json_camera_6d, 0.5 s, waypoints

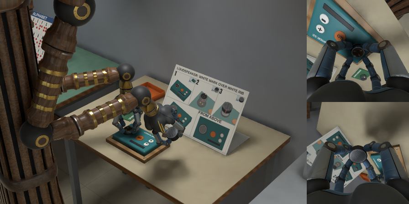R 78 128 1975, 45 53 72, -80 -12 59, 54, tips 0 -36 178, 37 0 178, 0 37 178, -36 0 178. L -116 114 2181, 2 86 51, -75 35 -56, 51, tips 0 34 179, 37 0 179, 0 -37 179, -37 0 179. Base. Camera 1286, -2 -86 -51
{"right": {"position": [0.078, 0.128, 1.975], "rotation": [-0.400, 0.839, -0.369, -0.798, -0.121, 0.591], "gripper": 0.054, "thumb": [0.000, -0.036, 0.178], "index": [0.037, 0.000, 0.178], "middle": [0.000, 0.037, 0.178], "ring": [-0.036, 0.000, 0.178]}, "left": {"position": [-0.116, 0.114, 2.181], "rotation": [0.664, 0.374, -0.647, -0.747, 0.352, -0.564], "gripper": 0.051, "thumb": [0.000, 0.034, 0.179], "index": [0.037, 0.000, 0.179], "middle": [0.000, -0.037, 0.179], "ring": [-0.037, 0.000, 0.179]}, "base": [0.000, 0.000, 0.000]}

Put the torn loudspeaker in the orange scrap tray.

{"right": {"position": [0.079, 0.128, 1.975], "rotation": [-0.397, 0.840, -0.370, -0.799, -0.117, 0.590], "gripper": 0.039, "thumb": [0.000, -0.025, 0.174], "index": [0.022, 0.000, 0.172], "middle": [0.001, 0.021, 0.171], "ring": [-0.022, 0.000, 0.172]}, "left": {"position": [-0.115, 0.119, 2.184], "rotation": [0.664, 0.372, -0.648, -0.747, 0.354, -0.562], "gripper": 0.025, "thumb": [0.000, 0.030, 0.179], "index": [0.028, 0.000, 0.179], "middle": [0.000, -0.028, 0.179], "ring": [-0.026, 0.000, 0.179]}, "base": [0.000, -0.001, 0.000]}
